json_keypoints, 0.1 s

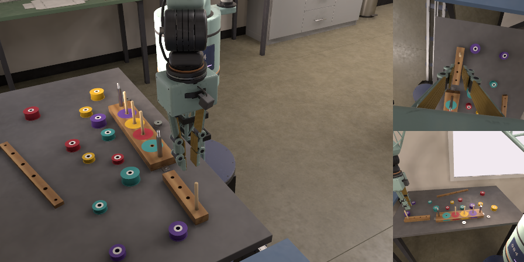R 790 -394 971, -2 0 -100, 2 -100 -1, 26. Base. Camera 1492 -731 1574, -74 38 -56, 46 89 -1
{"arm": {"points": [792.9, -394.2, 1091.3, 789.8, -370.7, 971.5, 790.7, -416.5, 971.2]}, "base": [0.0, 0.0, 0.000]}

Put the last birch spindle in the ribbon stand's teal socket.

{"arm": {"points": [823.6, -394.1, 1084.4, 823.3, -371.4, 964.3, 824.2, -417.2, 964.4]}, "base": [0.1, 0.0, 0.000]}
